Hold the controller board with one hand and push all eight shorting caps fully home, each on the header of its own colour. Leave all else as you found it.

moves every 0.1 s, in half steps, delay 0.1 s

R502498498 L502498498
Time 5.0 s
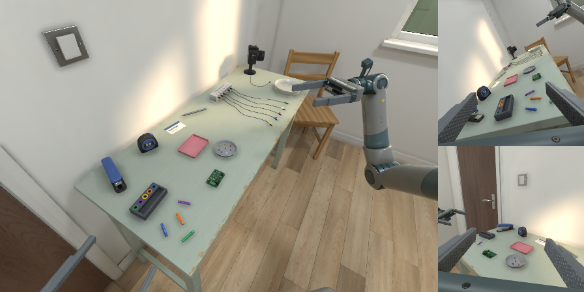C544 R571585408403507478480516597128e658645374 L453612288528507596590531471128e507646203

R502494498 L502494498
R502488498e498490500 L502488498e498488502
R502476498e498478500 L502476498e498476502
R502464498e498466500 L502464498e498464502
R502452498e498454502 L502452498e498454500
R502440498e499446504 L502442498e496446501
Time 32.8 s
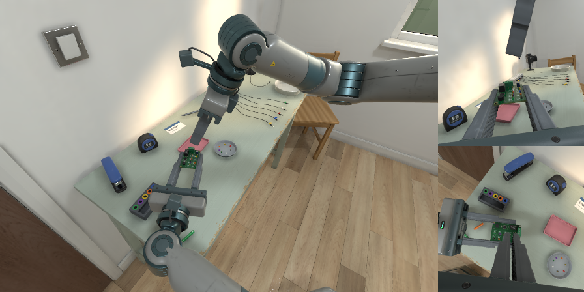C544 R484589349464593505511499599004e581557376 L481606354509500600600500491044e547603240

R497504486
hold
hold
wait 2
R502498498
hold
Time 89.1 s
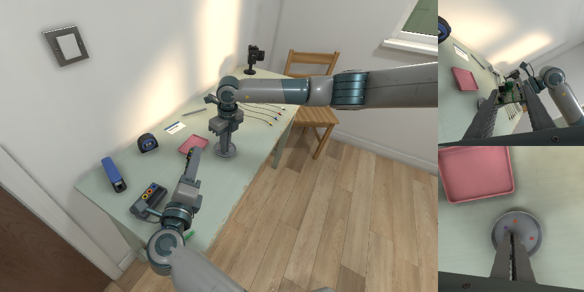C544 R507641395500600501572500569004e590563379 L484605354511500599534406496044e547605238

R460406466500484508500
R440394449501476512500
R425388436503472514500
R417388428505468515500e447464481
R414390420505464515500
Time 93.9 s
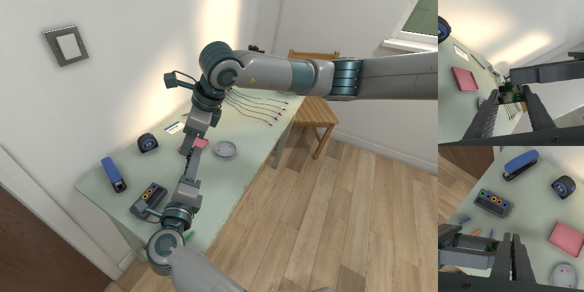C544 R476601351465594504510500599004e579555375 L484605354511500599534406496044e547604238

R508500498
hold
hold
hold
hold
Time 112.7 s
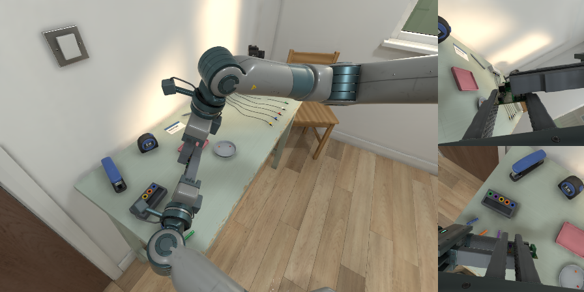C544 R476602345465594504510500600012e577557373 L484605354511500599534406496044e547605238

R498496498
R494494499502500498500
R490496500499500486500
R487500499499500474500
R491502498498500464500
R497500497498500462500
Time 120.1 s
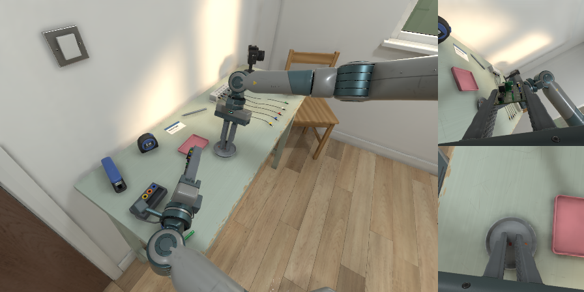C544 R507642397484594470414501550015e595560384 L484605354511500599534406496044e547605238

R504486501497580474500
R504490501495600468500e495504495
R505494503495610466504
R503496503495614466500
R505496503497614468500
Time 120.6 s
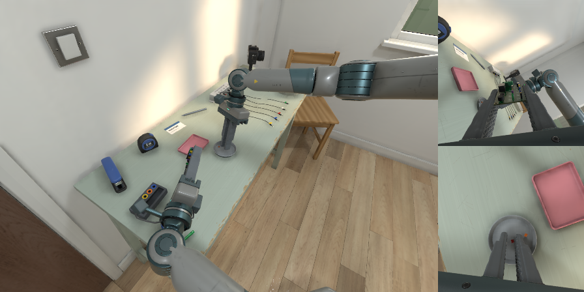C544 R507640398486596476460516590019e595560384 L484605354511500599534406496044e547605238

R505496503500614469500
R505496503500614471500
R505498503500616473500
R505498503501616475500
R505498503504616479500
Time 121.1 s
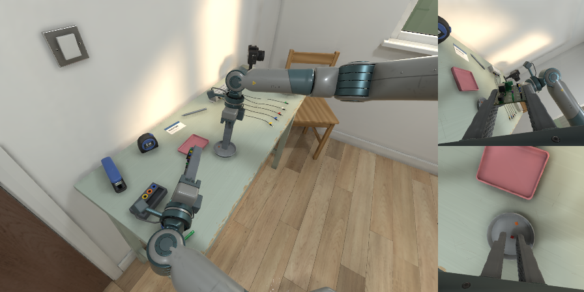C544 R508640399491598484542518589019e594560383 L484605354511500599534406496044e547605238

R503498503504616481500e488512484
R505498503505618483500
R505498503505618483500
R505498503507618484500
R505498503507618486500
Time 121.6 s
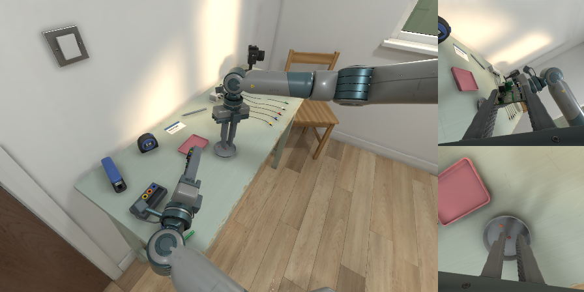C544 R509640401495600492596507527019e593563381 L484605354511500599534406496044e547605238

R505498503510614490500
R505498503509606492500
R502498502507578494500
R502498500503546497500
R502498500502520498500
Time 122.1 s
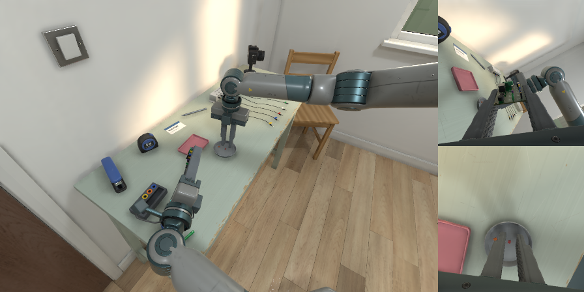C544 R509640402499600499590501457019e592565379 L484605354511500599534406496044e547605238

hold
hold
hold
R501498496502498500491
R501500496
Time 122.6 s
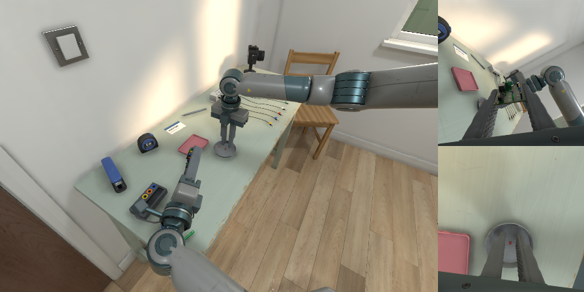C544 R509641402500600500588500452017e591564379 L484605354511500599534406496044e547605238

R501506496
R501510496500498500500
R502512498
R502512498
R502508498
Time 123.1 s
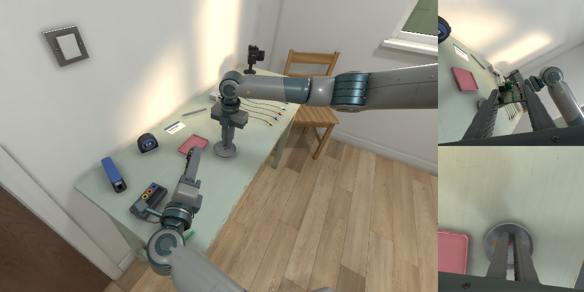C544 R509643402500600500589500453010e591565378 L484605354511500599534406496044e547605238

R501506496
hold
hold
R502500498500500500490
hold
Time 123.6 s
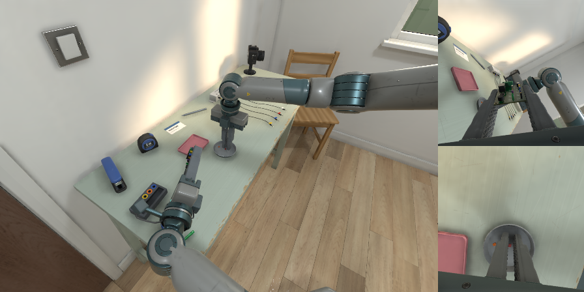C544 R509644402500600500589500454004e591565378 L484605354511500599534406496044e547604238

hold
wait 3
R501474496
R496448491500496502500
R475416469503470505500
R455400440504438509500e487478507
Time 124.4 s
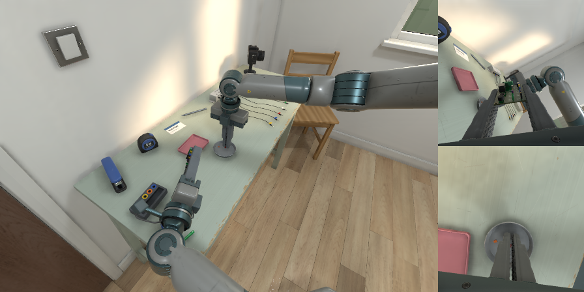C544 R508637401499600501590501457004e592564380 L484605354511500599534406496044e547604238

R433392414507412513500
R422392400508398517500
R416396393510392516500
R416402391514390517500
R413410390518390517500
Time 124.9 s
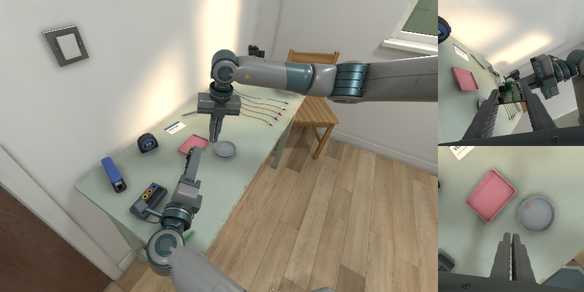C544 R492616382487599503596512526004e586557380 L484605354511500599534406496044e547605238

R413418390520390518500
R414428392524392517500
R413436390526392517500
R416444393530394516500
R422450400530400516500
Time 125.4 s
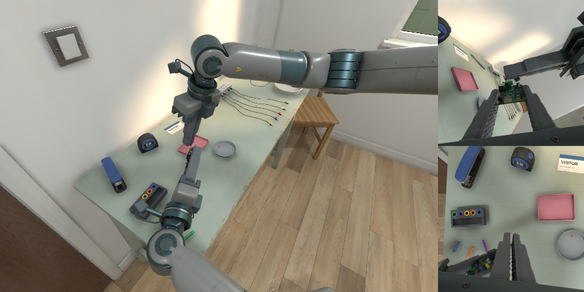C544 R473602360473596504547509588004e574549375 L484605354511500599534406496044e547605238

R447466421523424513500
R474480446516450509500
R494492471509472504500
R501496484505484503500
R502498491
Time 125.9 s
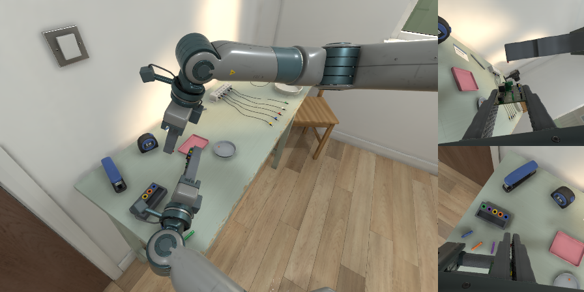C544 R466598349466594504511499599004e570546372 L484605354511500599534406496044e547605238

hold
hold
hold
R512500498
R520504500
R533508499
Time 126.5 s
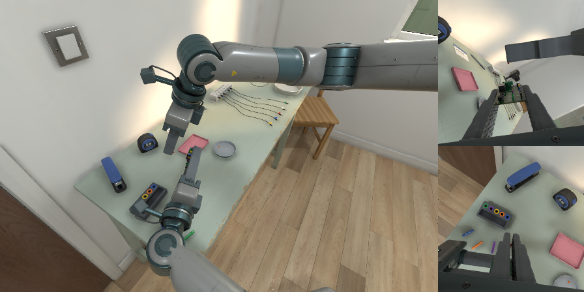C544 R467598349465594504510499600004e571546373 L484605354511500599534406496044e547605238

R538512498
R540512496
R534510495
R525506495
R516504497
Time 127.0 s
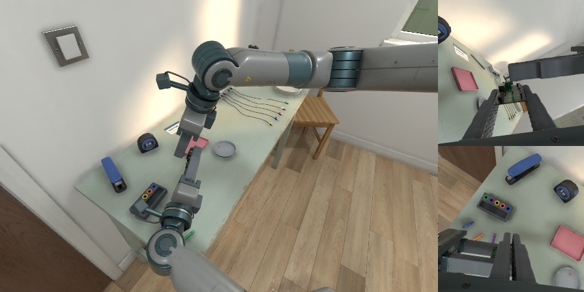C544 R474601348465594504510499600004e576549376 L484605354511500599534406496044e547605238

R510502498
hold
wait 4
R504496499
hold
R506498499
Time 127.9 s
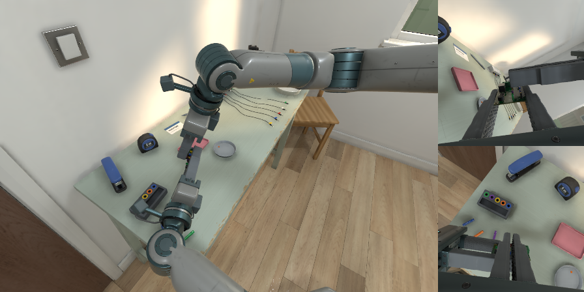C544 R475601348465594504510499600004e577550377 L484605354511500599534406496044e547605238

hold
R505500497
R505500497
R507500496
R507500496
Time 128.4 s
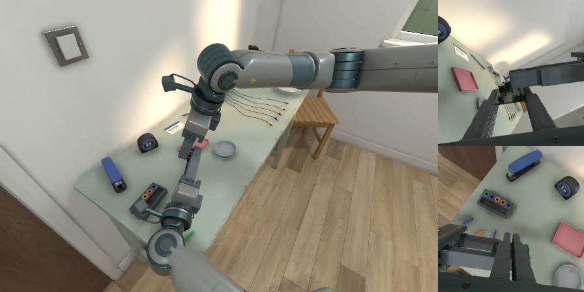C544 R476601348465594504510499600004e578550377 L484605354511500599534406496044e547605238

R508500498
hold
hold
hold
R503498497
R502498498500500500510
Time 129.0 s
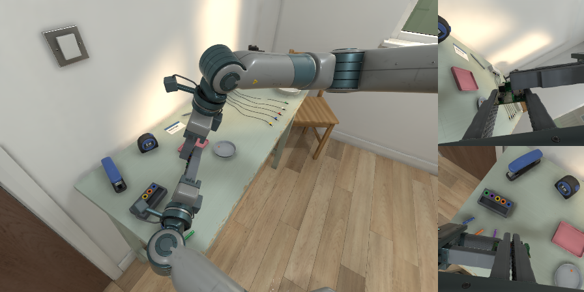C544 R477602348465594504510499600004e578550378 L484605354511500599534406496044e547605238

R502498498500500500508
hold
hold
hold
R498496498
R494496499502500498500
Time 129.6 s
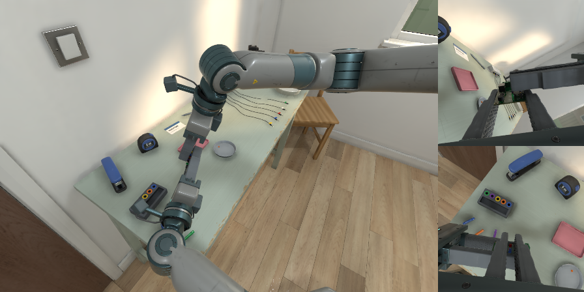C544 R476602348465594504510500600012e578550378 L484605354511500599534406496044e547605238

R488496501499500486500
R487498499499500474500
R491500498498500464500
R497500497498500462500
R501498496498500472500
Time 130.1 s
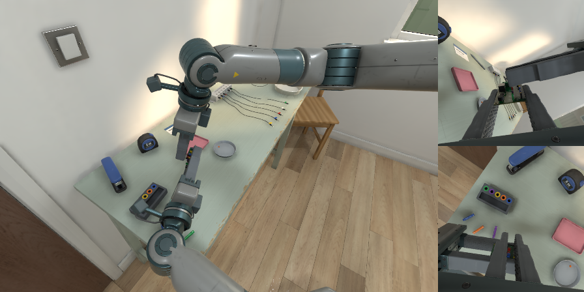C544 R474602349482598502510499600012e568545371 L484605354511500599534406496044e547605238

R503496497499500484500
hold
R504498499500500498488
hold
hold
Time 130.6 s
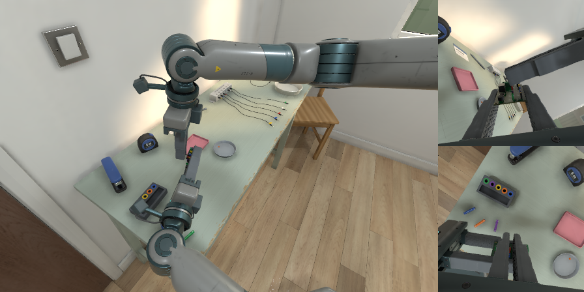C544 R475602348489599501510500600000e564542368 L484605354511500599534406496044e547605238

hold
hold
R506498499
R512500498
R514502499
R516504497
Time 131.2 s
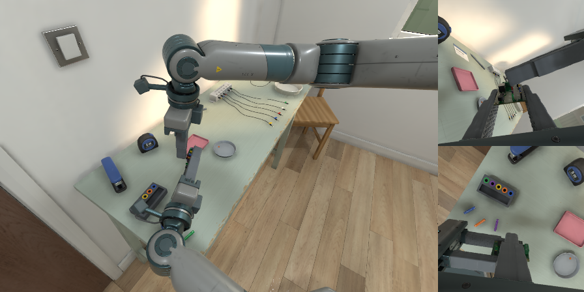C544 R475602348489599501510500600000e565543369 L484605354511500599534406496044e547605238

R514502497
R514504497
R512502498
hold
hold
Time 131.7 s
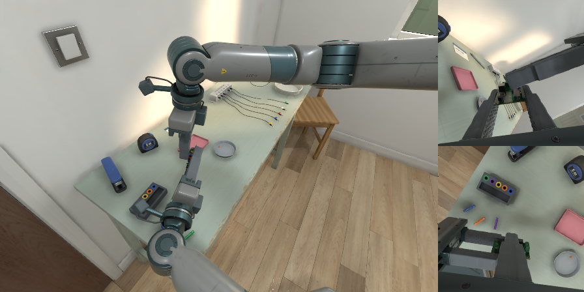C544 R477603348488599501510500600000e567544370 L485605354511500599534406496044e547605238

hold
R484492501
R464484512500500500500
R455476550498492509500
R465478593498484519518
R491494633496478529500
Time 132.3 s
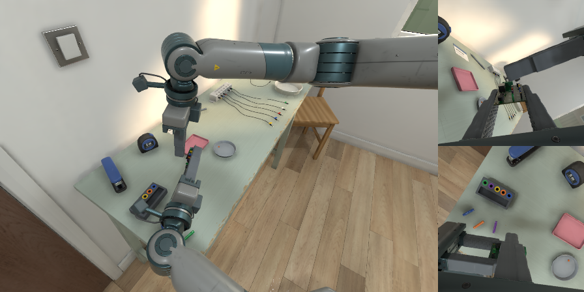C544 R471601352486599500508501600000e565541370 L484605353511500599534406496044e547605238

R517516648495476534518
R544544642496476531500e613550580
R562566628498478529500
R575584613500482527500
R583594601499484525500
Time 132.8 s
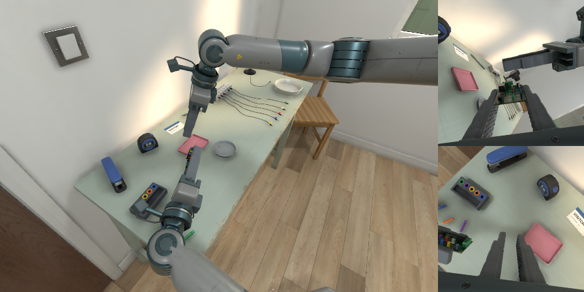C544 R478608381466594494491503600021e588549386 L484605354511500599534406496044e547605238

R588600590499486523500
R591602581500486520500
R582596567500488518500
R567586553501490514500
R542572532
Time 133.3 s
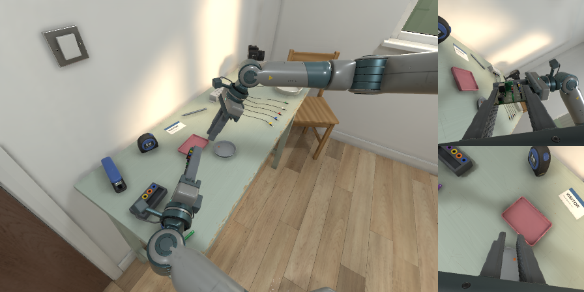C544 R495629398454588490480501598021e612560391 L484605354511500599534406496044e547605238

R522558516501498504500
R509538502
R503522497
hold
hold
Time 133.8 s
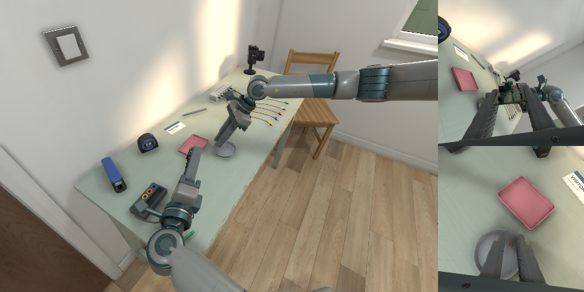C544 R499639401451587489479500598021e614564390 L484605354511500599534406496044e547605238

hold
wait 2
R500496498
R500498498500502500489
R498498498500506502500
R497502497500508502500
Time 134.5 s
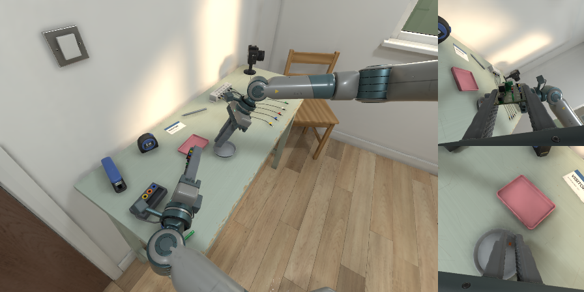C544 R499639402451587489479500598010e614564390 L484605354511500599534406496044e547605238

R499506496
R500510498500504500500
R502512498
R502510498
R501508496
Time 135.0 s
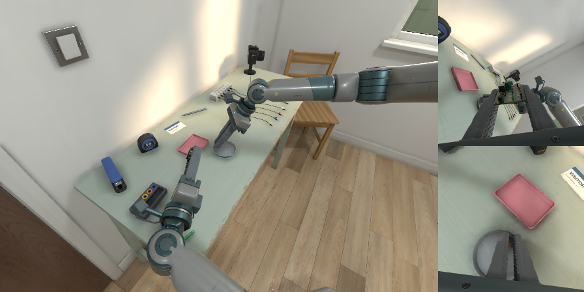C544 R499641402450586491483500598010e614565389 L484605354511500599534406496044e547605238

hold
R502504498
R502504498500500498490
hold
hold
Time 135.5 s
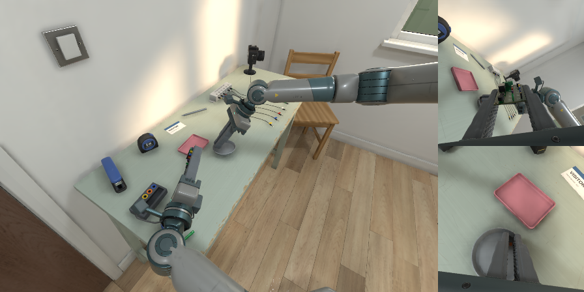C544 R499642402450586491483500599003e614566389 L484605354511500599534406496044e547605238

hold
R505494495502506500500
R513484493502514500500
R522480489502528500500
R532484485500542500500
